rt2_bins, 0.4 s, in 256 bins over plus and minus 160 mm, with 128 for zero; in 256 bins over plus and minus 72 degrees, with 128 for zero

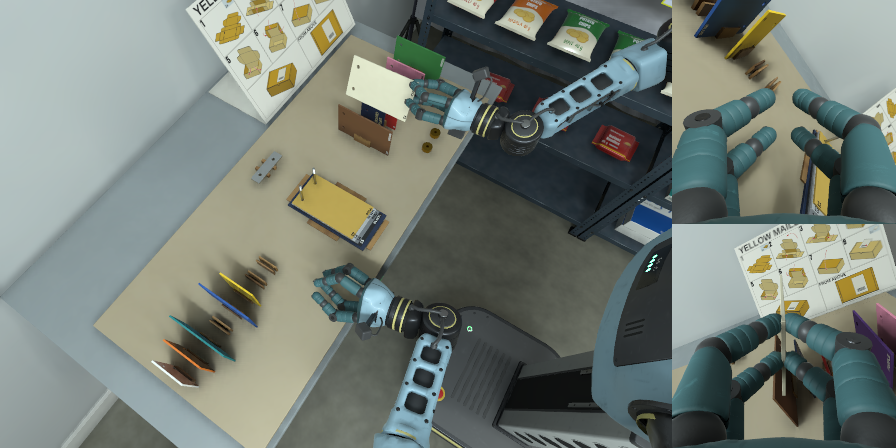R 569 -248 1028, 99 0 -10, -4 -92 -38, 0, tips 19 -7 129, 19 6 130, -19 6 130, -19 -7 130. L 521 165 928, 97 15 -20, 25 -61 75, 12, tips 19 14 131, 19 -15 131, -19 -14 131, -19 14 131. Base. Camera 386 323 1674, 23 -34 -91, -84 -54 -1

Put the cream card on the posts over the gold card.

0 121 187 119 174 130 126 255 128 128 128 128 128 128 128 128 128 128 128 128 144 203 126 169 128 114 227 128 128 128 128 128 128 128 128 128 128 128 128 128 128 128
